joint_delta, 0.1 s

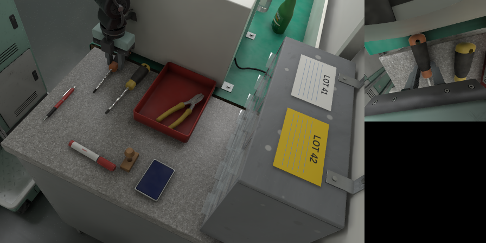R joints -27 47 12 116 -25 20 -31, 579 143 18, 0 0 -100, 100 0 0, 28. Torso joints 643. Camera 944 -416 676, -11 57 -82, 91 39 14

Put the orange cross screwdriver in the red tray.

R512477512507505518493472
